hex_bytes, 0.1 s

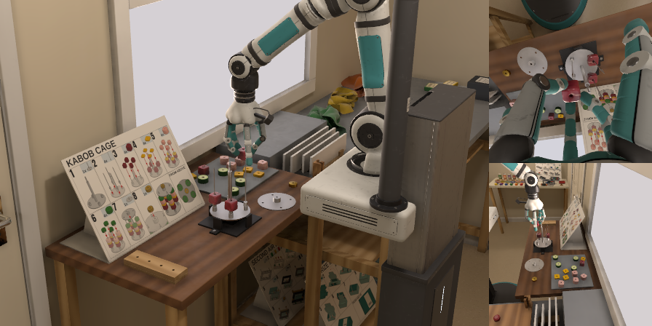R 0 830 1967, 0 100 0, -98 0 19, 29, tips 0 -20 147, 104 -34 136, 14 19 147, -14 19 147, -104 -34 136. Base. Camera 1918, 0 41 91, 100 0 0

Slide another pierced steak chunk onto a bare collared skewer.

81D7F17FC800800800E8A800800800800800800800800800800800800800800800800800800
